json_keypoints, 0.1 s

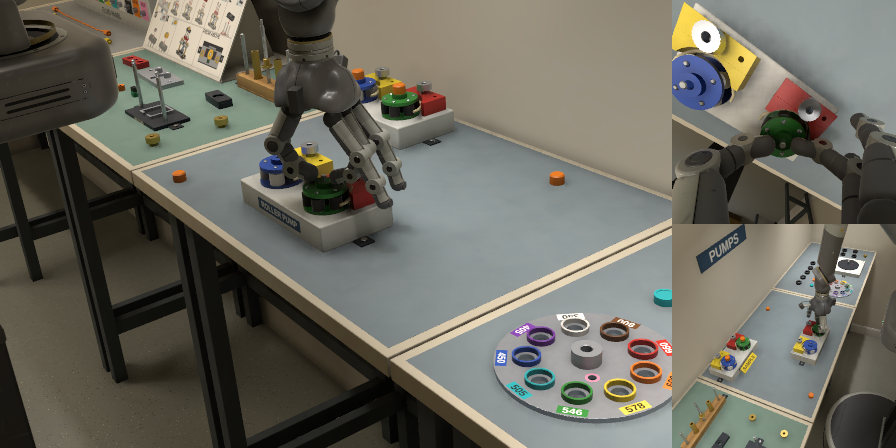R 429 -54 79, 0 0 -100, 54 -84 0, 18, tips 0 -23 158, 30 95 176, 0 18 160, -30 99 175. Base. Camera -175 -1113 602, 45 78 -44, 84 -54 -10
{"arm": {"points": [429.2, -53.8, 198.7, 418.6, -37.7, 78.7, 439.2, -69.7, 78.7], "thumb": [0.0, -22.8, 158.1], "index": [30.3, 95.2, 176.0], "middle": [0.0, 18.5, 160.2], "ring": [-30.3, 99.0, 175.1]}, "base": [0.0, 0.0, 0.000]}

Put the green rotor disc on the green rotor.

{"arm": {"points": [429.2, -53.8, 198.2, 419.0, -38.4, 78.3, 438.7, -69.1, 78.2], "thumb": [0.0, -23.4, 158.1], "index": [30.3, 95.1, 176.1], "middle": [0.0, 19.0, 160.2], "ring": [-30.3, 98.9, 175.1]}, "base": [-0.1, 0.0, 0.000]}
